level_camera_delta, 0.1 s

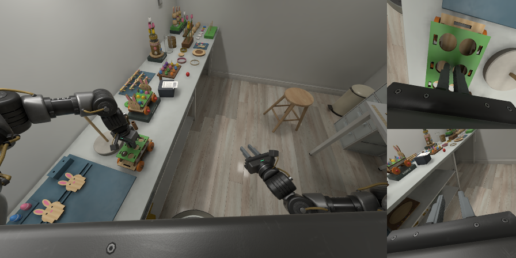R 249 602 326, -28 34 90, 96 0 30, 30. L -308 641 363, 0 100 -1, -95 1 30, 10. Base. Camera 751, 0 81 59, 100 0 0

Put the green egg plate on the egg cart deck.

R500500500 L500501499500500500490
